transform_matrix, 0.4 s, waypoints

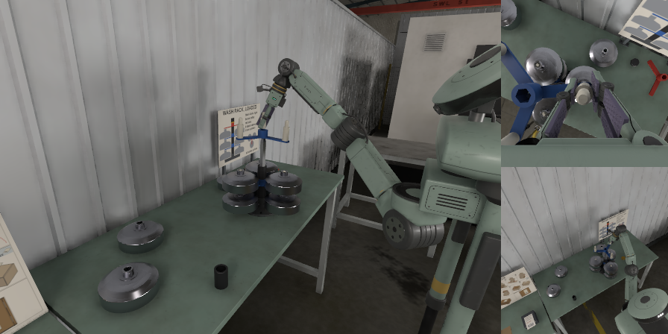R 837 -239 347, 37 16 -91, 40 -92 0, 23. Base. Camera 266 798 568, 49 -81 -33, -85 -52 2
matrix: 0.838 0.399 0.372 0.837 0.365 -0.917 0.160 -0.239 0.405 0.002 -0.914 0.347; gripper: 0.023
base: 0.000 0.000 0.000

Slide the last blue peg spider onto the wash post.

matrix: 0.838 0.407 0.364 0.834 0.365 -0.913 0.180 -0.238 0.405 -0.018 -0.914 0.292; gripper: 0.010
